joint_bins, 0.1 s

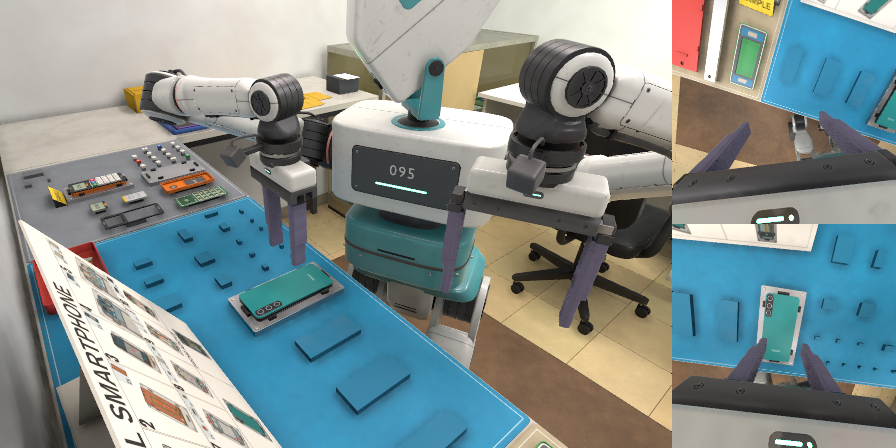R joints 120 41 -88 119 -59 97 -73, 330 -142 97, 0 0 -100, -45 -89 -1, 63. L joints 130 45 -96 100 -58 107 -122, 393 213 171, 0 0 -100, 0 -100 0, 128. Torso joints 209. Base. Camera 840 198 514, -77 -37 -52, -44 90 0

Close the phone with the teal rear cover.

133 127 130 125 133 132 128 206 128 127 128 127 128 129 128 255 127 128 128 128
